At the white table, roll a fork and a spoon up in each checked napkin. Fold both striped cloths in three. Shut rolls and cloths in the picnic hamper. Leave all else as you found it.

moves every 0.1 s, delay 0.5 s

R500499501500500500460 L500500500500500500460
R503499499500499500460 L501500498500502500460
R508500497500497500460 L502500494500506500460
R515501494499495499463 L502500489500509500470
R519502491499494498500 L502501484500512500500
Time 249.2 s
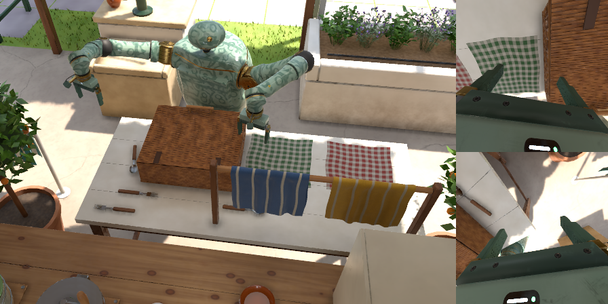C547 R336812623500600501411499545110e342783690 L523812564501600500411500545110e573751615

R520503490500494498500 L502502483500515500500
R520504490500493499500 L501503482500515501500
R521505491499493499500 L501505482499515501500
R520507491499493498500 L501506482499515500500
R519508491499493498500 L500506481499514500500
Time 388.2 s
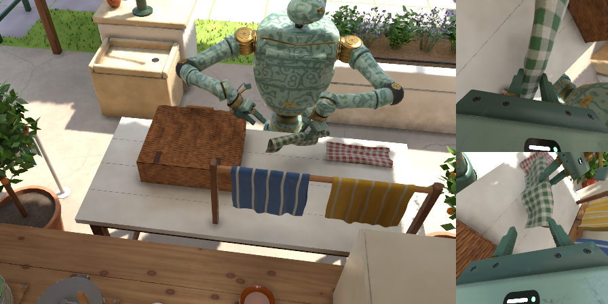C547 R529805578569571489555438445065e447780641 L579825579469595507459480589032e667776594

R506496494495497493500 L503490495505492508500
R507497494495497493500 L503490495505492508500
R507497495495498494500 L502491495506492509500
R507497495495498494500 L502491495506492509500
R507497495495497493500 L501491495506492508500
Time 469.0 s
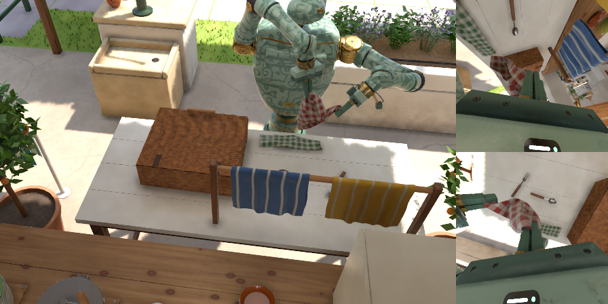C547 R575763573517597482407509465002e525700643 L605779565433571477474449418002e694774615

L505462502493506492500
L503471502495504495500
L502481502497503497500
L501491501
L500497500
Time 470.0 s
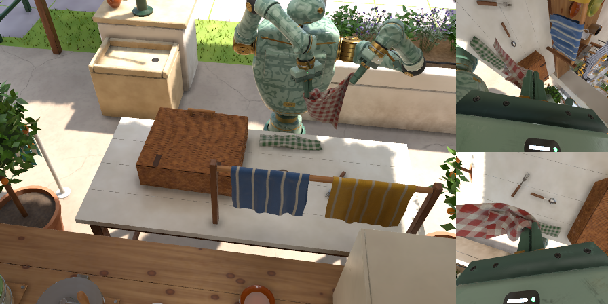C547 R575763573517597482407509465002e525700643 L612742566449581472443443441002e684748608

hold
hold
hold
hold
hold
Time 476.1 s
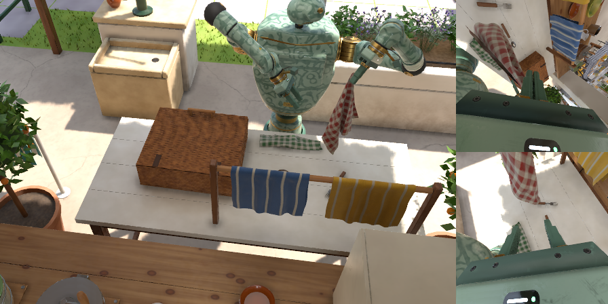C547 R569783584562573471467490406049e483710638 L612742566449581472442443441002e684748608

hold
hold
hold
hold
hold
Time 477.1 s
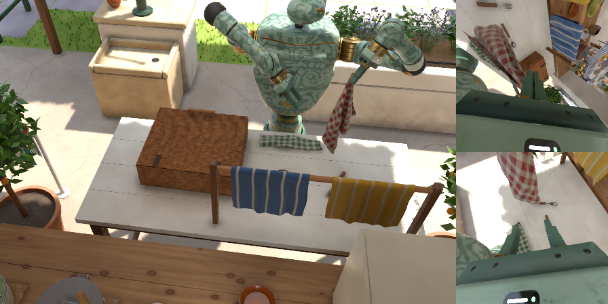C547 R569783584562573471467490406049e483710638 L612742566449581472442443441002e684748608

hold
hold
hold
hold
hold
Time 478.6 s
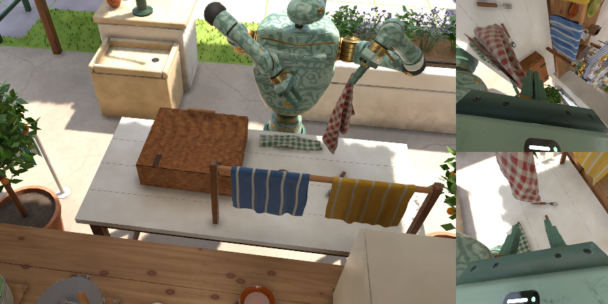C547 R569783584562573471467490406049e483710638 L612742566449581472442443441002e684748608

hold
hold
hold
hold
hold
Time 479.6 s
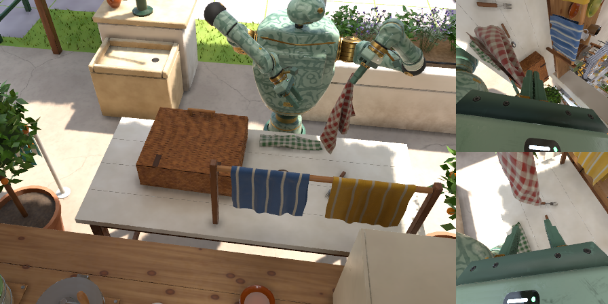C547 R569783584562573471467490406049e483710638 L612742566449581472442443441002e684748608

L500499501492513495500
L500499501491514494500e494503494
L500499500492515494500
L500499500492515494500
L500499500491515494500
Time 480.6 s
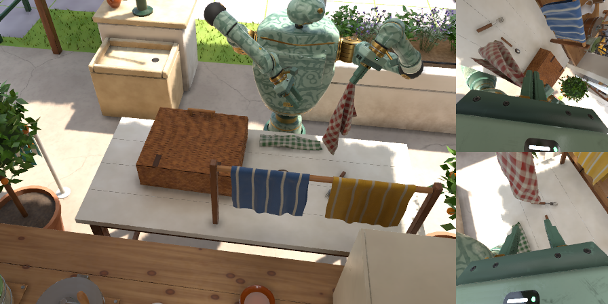C547 R569783584562573471467490406049e483710638 L612741566450583474420445477002e681750605

L500499501492515495500
L500499500491515495500
L500500500491515495500e500496501
L500499501492515495500
L501499501492515495500
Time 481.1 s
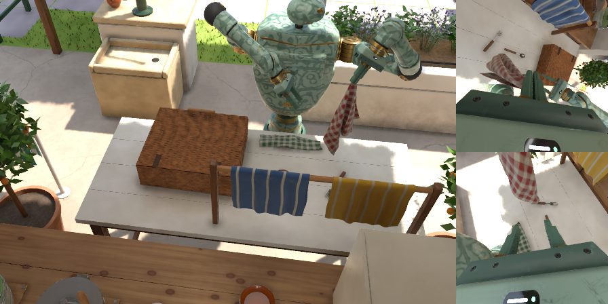C547 R569783584562573471467490406049e482710638 L612741566452584474413453510002e679751603

L501499500492515495500e500496501
L500499500492515494500
L500499501492515495500e501496502
L500500501492515495500
L501499500492515495500e500497501
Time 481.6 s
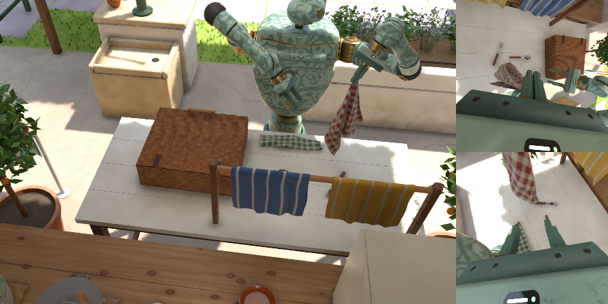C547 R569783584562573471467490406049e482710638 L612741566452584475416465542002e678750603

L500499500492515495500
L500498501492515495500e500497501
L500499501492515495500
L501499501492515495500e500497501
L501499500492515494500
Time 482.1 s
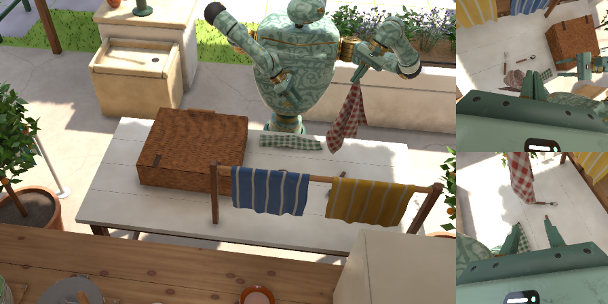C547 R569783584562573471467490406049e483710638 L612741566454585476430482569002e678749603

L500499500492515495500e501496502
L500499500492515495500
L501499501492515495500
L500499501492515495500e500498501
L500499500492516495500
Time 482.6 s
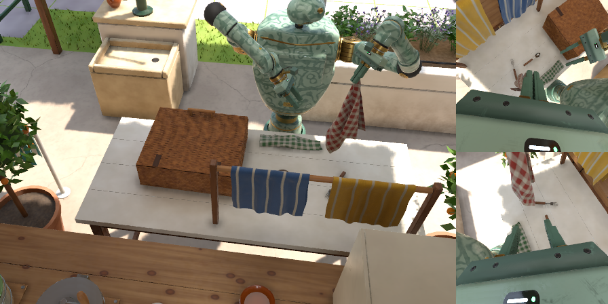C547 R569783584562573471467490406049e483710638 L613740566455586476452499588002e678748603

L500499500492516495500e501497502
L500499501493515495500
L501499501493515495500e500497501
L500499500493516495500
L500499500492516495500e501497502
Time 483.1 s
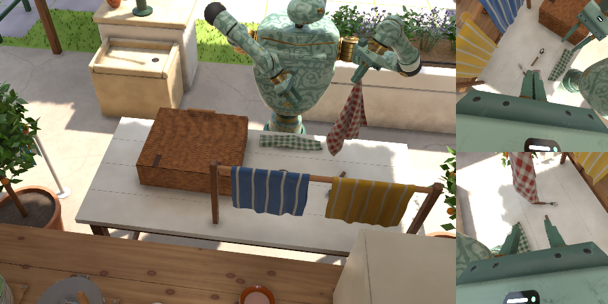C547 R569783584562573471467490406049e483710638 L613740566457587476477515596002e678746604

L500499500492515495500
L501498501493515495500
L500499501493516495500e500498501
L500500500493516495500e502497503
L500499500492515496500e502496503
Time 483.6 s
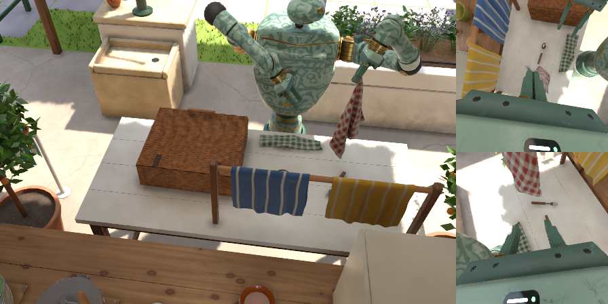C547 R569783584562573471467490406049e483710638 L613740566458588477512530595002e678745604

L500499501492515496500
L501499501493516495500
L500499500493516495500e500498501
L500499500493516495500
L501499501493516495500e500495502
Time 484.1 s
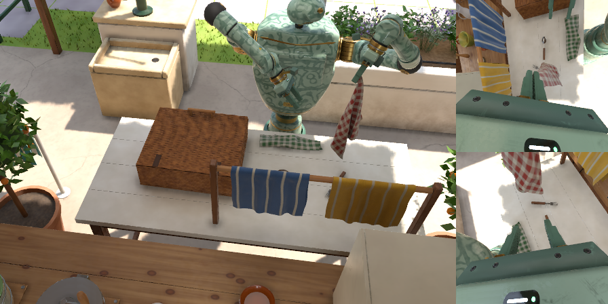C547 R569783584562573471467490406049e483710638 L613739565460589477542540581002e678743605

L500499501494516496500
L500498500494515496500e499499500
L500499500493516495500e500498501
L500499501493516495500e500495502
L500499501493516495500
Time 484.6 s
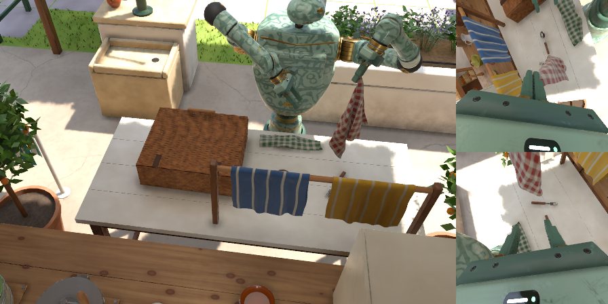C547 R569783584562573471467490406049e483710638 L613739565461589477568544559002e677742605

L501499500493516496500e500500500
L501499500493516496500
L501499500493515495500e500496502
L500499501494515495500
L500499501494514496500e500498501
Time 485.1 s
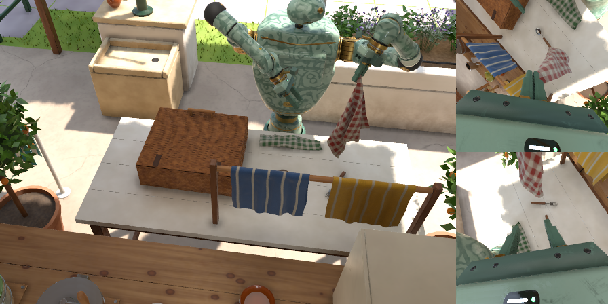C547 R569783584562573471467490406049e483710638 L613739565462590478585543530002e677741605

L500499500495511497500
L500499500497507498500e501498502
hold
hold
hold
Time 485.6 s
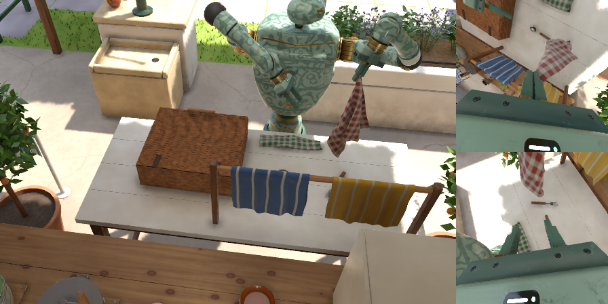C547 R569783584562573471467490406049e483710638 L614738565464591478593537498002e677740606

hold
hold
hold
hold
hold
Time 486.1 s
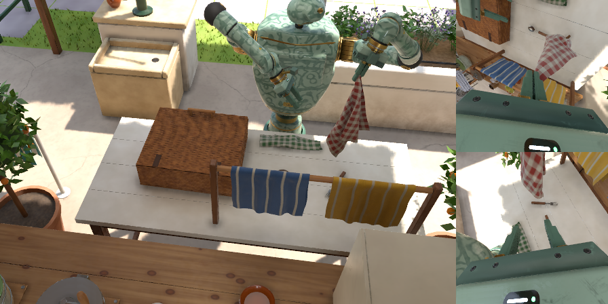C547 R569783584562573471467490406049e483710638 L614738565464591478593534488002e677739606

hold
hold
hold
hold
hold
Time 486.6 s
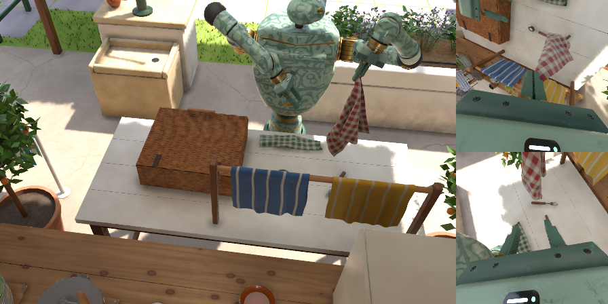C547 R569783584562573471467490406049e483710638 L614738565464591478593534488002e677739606

hold
hold
hold
hold
hold
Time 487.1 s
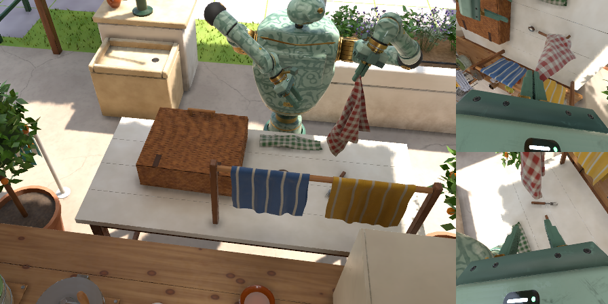C547 R569783584562573471467490406049e483710638 L614738565464591478593534488002e677739606

hold
hold
hold
hold
hold
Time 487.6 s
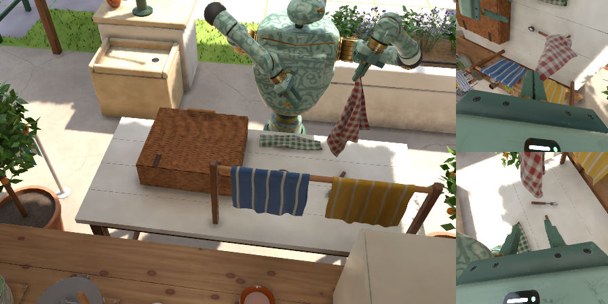C547 R569783584562573471467490406049e483710638 L614738565464591478593534488002e677739606

hold
hold
hold
hold
hold
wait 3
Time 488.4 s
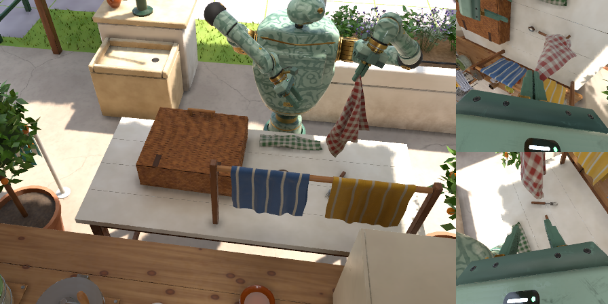C547 R569783584562573471467490406049e483710638 L614738565464591478593534488002e677739606

hold
hold
hold
hold
R504499492500499498496
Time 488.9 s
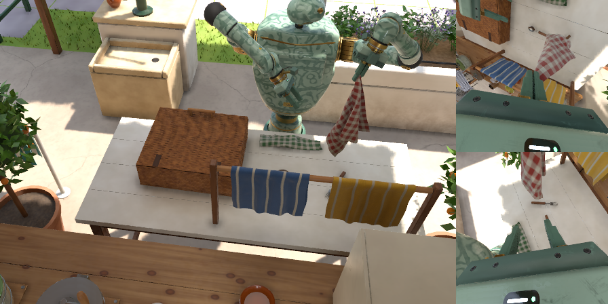C547 R569783584562573471467490406049e483710638 L614738565464591478593534488002e677739606

R508499482500497496500
R513500473500495494496
R517500467500494492500
R520501466501494491496
R522502468501493491500
R525503470500493491496
R527504471500493490500
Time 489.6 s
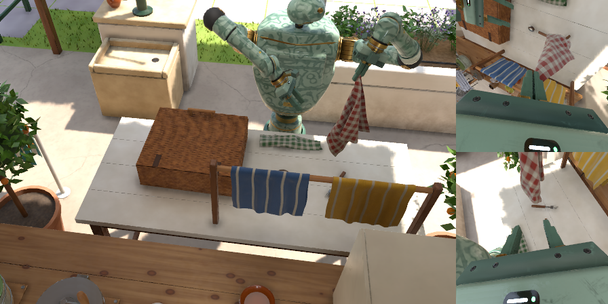C547 R572783579565571473470492405041e482714634 L614738565464591478593534488002e677739606

R531506475500492489500
R533508479500492490500
R532511484500495493500
R530513488
R523511493
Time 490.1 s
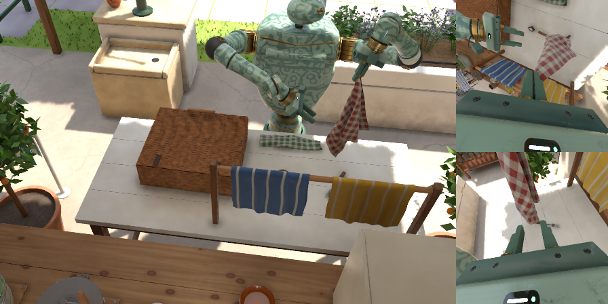C547 R582785563577561482480497402033e484735616 L614738565464591478593534488002e677739606

R515507497
R507503499
R502501500
hold
hold
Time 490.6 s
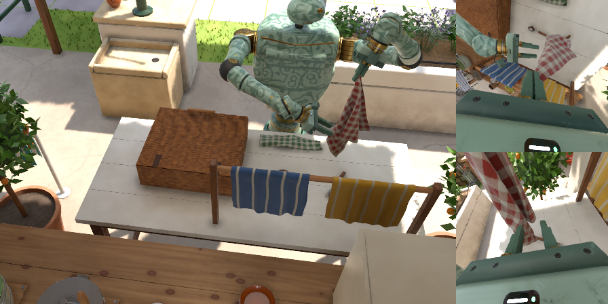C547 R600791552586550492491500400033e498754605 L614738565464591478593534488002e677739606

hold
R504502500
R508505500
R512507500
R515508500
R516510500
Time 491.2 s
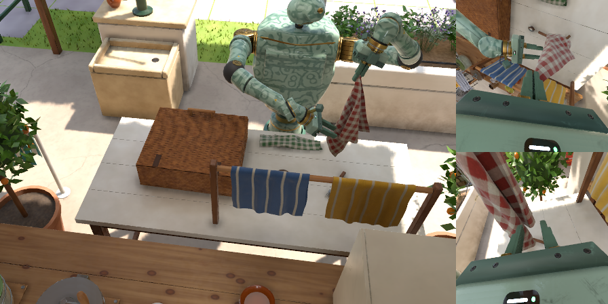C547 R603793551586550492490500400033e502756604 L614738565464591478593534488002e677739606

R516510500
R515509500
R514508500
R511507500
R507504500
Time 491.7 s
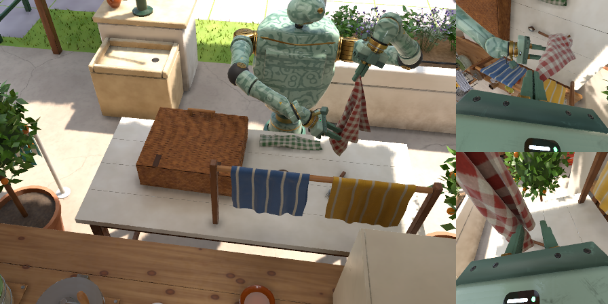C547 R609797551586550492491500400033e506758603 L614738565464591478593534488002e677739606

R503501500
hold
hold
hold
hold
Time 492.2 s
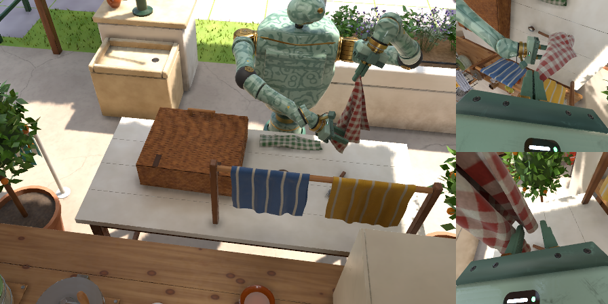C547 R616801551586550492491500400033e514762602 L614738565464591478593534488002e677739606

hold
hold
hold
hold
hold
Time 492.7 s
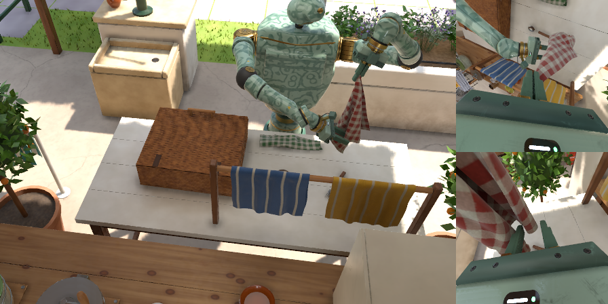C547 R617802551586550491490499400033e515762602 L614738565464591478593534488002e677739606

hold
hold
R500500501500500499495
hold
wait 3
R500499500500500500495
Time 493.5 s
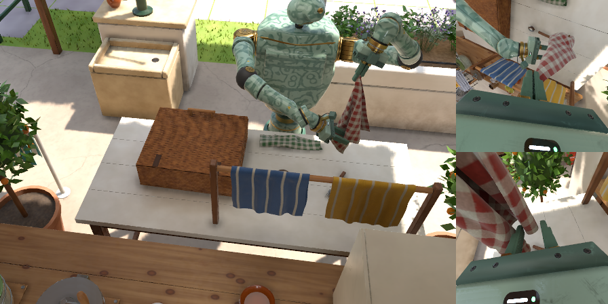C547 R617801551586550491490499400033e515762602 L614738565464591478593534488002e677739606

hold
R500500501500500500495
hold
R499499501500500500495
hold
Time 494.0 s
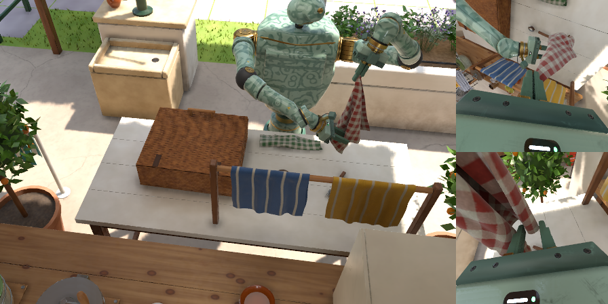C547 R617802551587549492491500400028e515763602 L614738565464591478593534488002e677739606

R500499500500500500496
hold
R500500501500500500497
hold
R500500501500500500497
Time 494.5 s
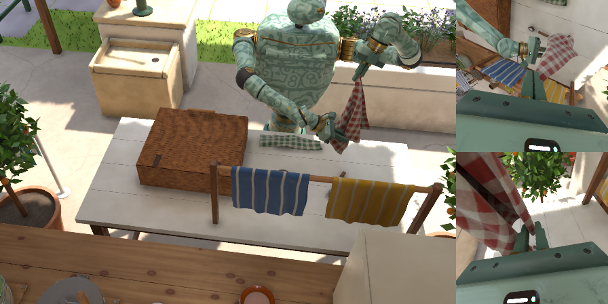C547 R617802551587549492490500400013e515763602 L614738565464591478593534488002e677739606

hold
hold
R500499500500500500505
hold
hold
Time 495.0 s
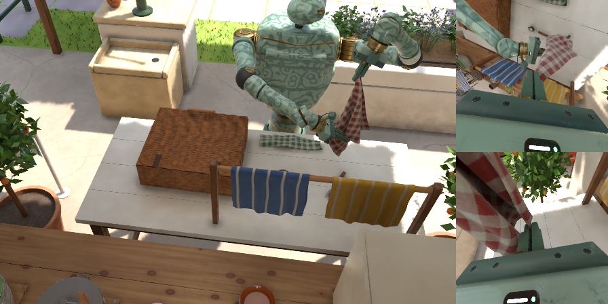C547 R617802551587549492490500400003e515763602 L614738565464591478593534488002e677739606

hold
hold
hold
hold
hold
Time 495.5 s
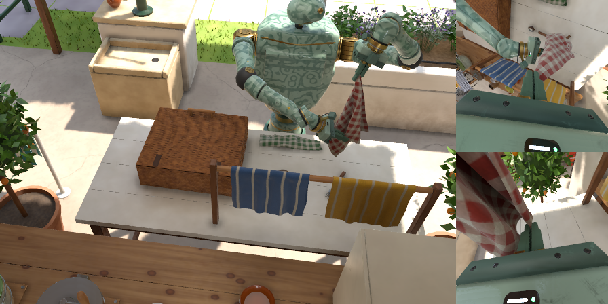C547 R617802551587549492490500400002e515763602 L614738565464591478593534488002e677739606

hold
hold
hold
R491500502500501503500 L502500500500501500500
R482500503500501506500 L505502500
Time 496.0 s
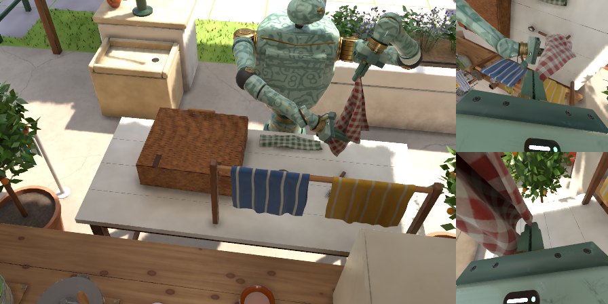C547 R617802551587549492490500400002e515763602 L614738565464591478593534488002e677739606

R473498504500502508500 L506503499500500499500
R468497506500503510500 L507505498
R465496506500503511500 L507506498500501499500
R465496506500503512500 L507508497501501498500
R466495506500503512500 L505509497
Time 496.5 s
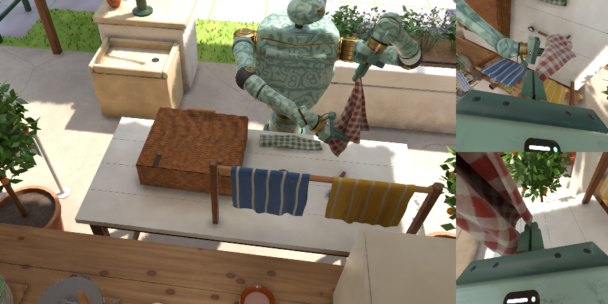C547 R616802551586551491490500401002e514762602 L614739565464591479593534488002e677739606

R466494506500502512500 L504510497
R465492506500502512500 L503511497500500499500
R466491507499502512500 L502512497
R467489507499501512500 L501514497500501498500
R468487507500501512500 L501516496
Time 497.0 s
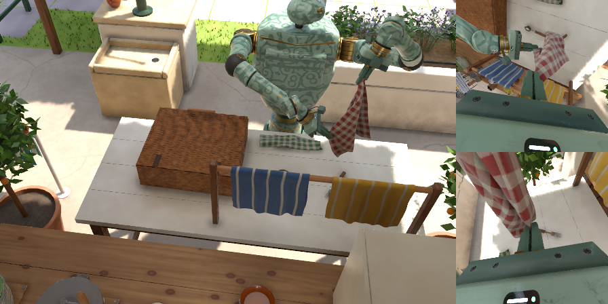C547 R598800553575565486484497401002e503747606 L618742563466592480594532487002e679741607

R468486507500501512500 L501518495501500499500
R469484508499501513500 L501519495501500499500
R470483508499501514500 L499520495
R471481508499501514500 L497522495500500498500
R472480508499501514500 L495524495
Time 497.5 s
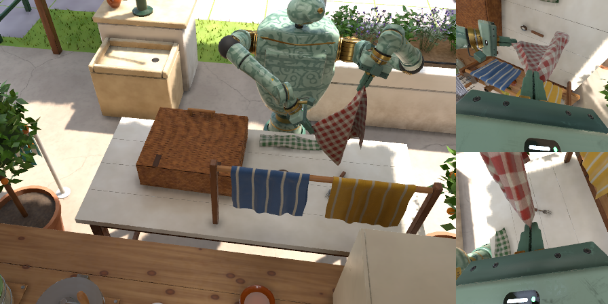C547 R580795556558579482481492402002e497731614 L619749561468593480594530487002e680746606

R473479508499501514500e502482517 L492525495501500499500
R476478508499501513500e499488513 L489525495501500499500
R479478507499500512500e498492509 L488523496
R484483505499500510500e499494506 L490518497500501499500
R491488504500500507500e501496504 L494512498
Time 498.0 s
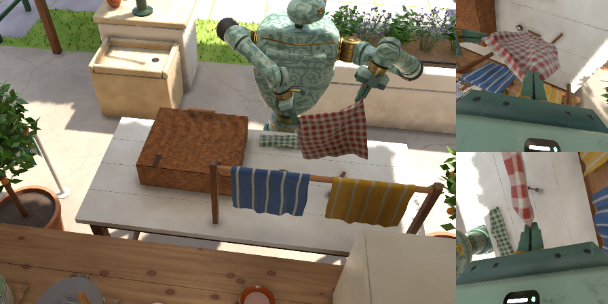C547 R564788560540589480481487403002e495717624 L619759559469593481595529487002e681753604

R496494502e501498502 L498506500500500499500
R500498501500500501500
hold
hold
L500499500
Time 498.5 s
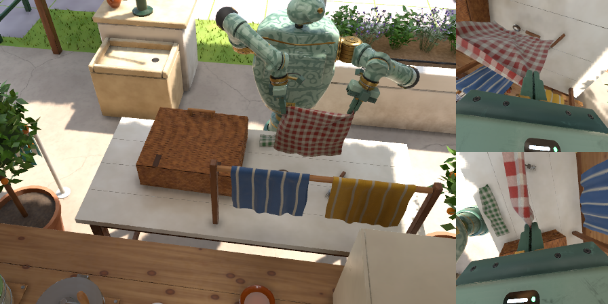C547 R550776564517596477484480403002e494711631 L614773556471594483595527487002e679760601

hold
hold
hold
hold
hold
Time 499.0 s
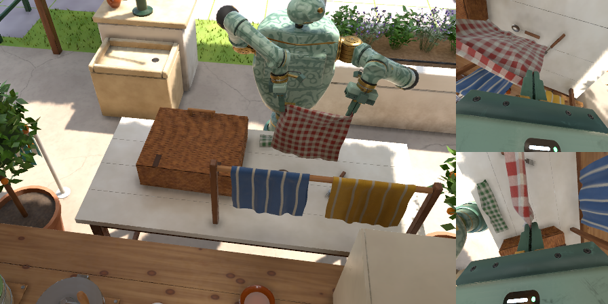C547 R549774564514596478484480403002e495710631 L613774556472594483596526487002e679761601

hold
hold
hold
hold
B500503500
